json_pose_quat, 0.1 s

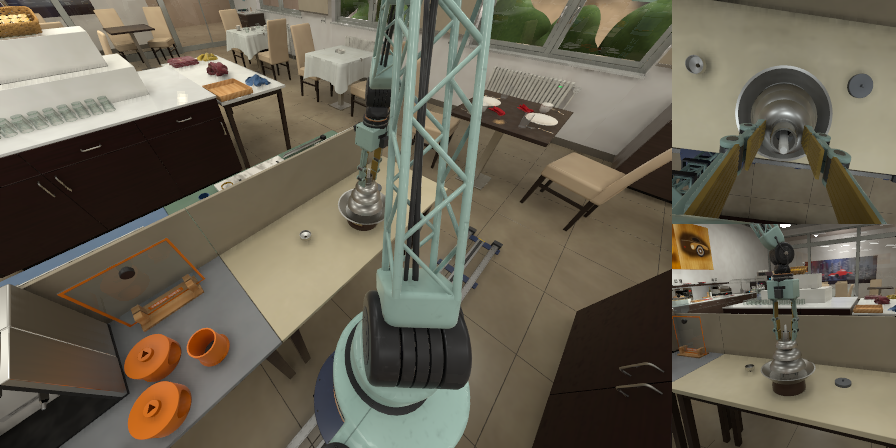R 514 -488 1031, 0 0 -100, 0 -100 0, 61. Camera 37 156 1634, 48 -45 -76, -69 -73 0
{"arm": {"position": [0.514, -0.488, 1.031], "rotation": [0.001, -1.000, -0.001, 0.000], "gripper": 0.061}}

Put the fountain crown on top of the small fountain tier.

{"arm": {"position": [0.514, -0.488, 1.050]}}
